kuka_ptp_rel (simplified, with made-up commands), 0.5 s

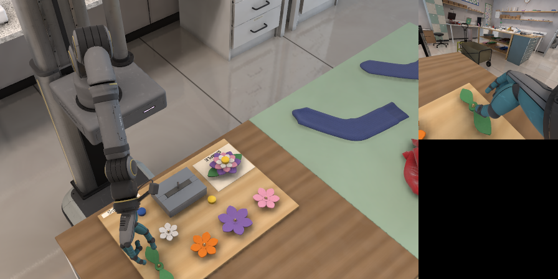R joints 15 41 -6 96 -153 8 -148, 624 -187 72, 55 25 -80, 41 -91 -1, 20, tips 13 17 104, 13 61 105, 5 36 63. Torso joints 540. Base. Camera 1142 -400 1083, -53 42 -74, 63 78 -1

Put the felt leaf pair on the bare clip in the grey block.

PTP_REL {A1 -2.75, A2 7.42, A3 -1.19, A4 -4.99, A5 2.19, A6 2.60, A7 0.89}
GRIP(19.6)
